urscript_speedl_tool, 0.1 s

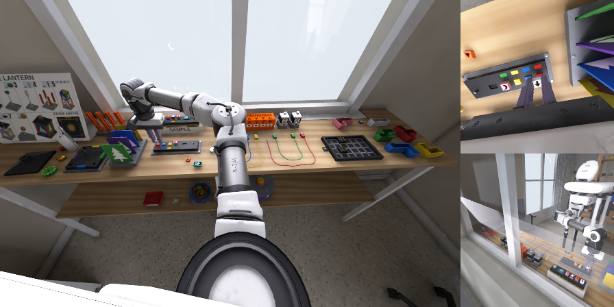R -326 465 507, -1 100 -2, -100 -1 -3, 16. Base. Camera 525, 0 74 67, 100 0 0

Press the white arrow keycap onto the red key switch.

speedl(in_tool([-0.002, 0.009, 0.007, 0.04, 0.01, -0.04]), a=5)
rq_move(255)
set_base([0.000, 0.000, 0.00])
